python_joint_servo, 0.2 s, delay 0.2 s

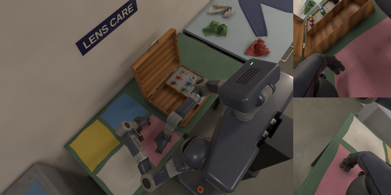R joints -4 44 -81 92 44 -60 -1, 270 195 24, 0 0 -100, 1 100 0, 71, tips 15 4 124, 24 90 125, 6 90 125, -10 40 66, -21 39 60. L joints 55 45 -71 82 78 -87 -74, 450 189 24, 0 0 -100, 1 100 0, 71, tips 15 -4 124, 24 -89 125, 7 -89 126, -10 -40 66, -22 -39 59. Torso joints 576. Base. Camera 58 409 1224, 39 -30 -87, -75 -66 -11
right.servo_j([-0.065, 0.767, -1.414, 1.601, 0.771, -1.050, -0.021])
right.gripper.move(0.071)
right.move_thumb(0.015, 0.004, 0.124)
right.move_index(0.024, 0.090, 0.125)
right.move_middle(0.006, 0.090, 0.125)
right.move_ring(-0.010, 0.040, 0.066)
right.move_little(-0.021, 0.039, 0.060)
left.servo_j([0.964, 0.789, -1.242, 1.424, 1.363, -1.518, -1.287])
left.gripper.move(0.071)
left.move_thumb(0.015, -0.004, 0.124)
left.move_index(0.024, -0.089, 0.125)
left.move_middle(0.007, -0.089, 0.126)
left.move_ring(-0.010, -0.040, 0.066)
left.move_little(-0.022, -0.039, 0.059)
torso.move(0.576)
base.move(0.000, 0.000, 0.000)

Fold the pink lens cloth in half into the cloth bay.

right.servo_j([-0.061, 0.754, -1.422, 1.584, 0.769, -1.031, -0.037])
right.move_middle(0.006, 0.089, 0.125)
left.servo_j([0.967, 0.773, -1.248, 1.412, 1.350, -1.503, -1.297])
